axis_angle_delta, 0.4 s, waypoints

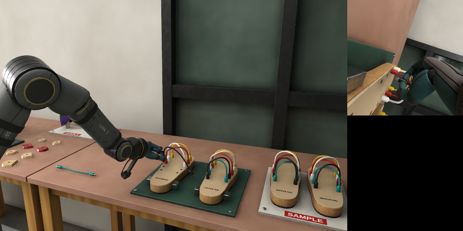R 582 -215 73, 55 -68 -49, 81 57 12, 1, tips 15 29 91, 16 46 92, 5 38 52. Base. Camera -231 -589 454, 89 38 -26, 39 -92 -1

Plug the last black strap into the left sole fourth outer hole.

position: 0.0 0.0 -0.7; rotation: -0.72 0.70 0.00 2.9; gripper: 0.0; thumb: 0.1 1.3 -0.7; index: 0.3 -1.3 -0.8; middle: 0.0 0.0 0.0
base: 0.0 0.0 0.0
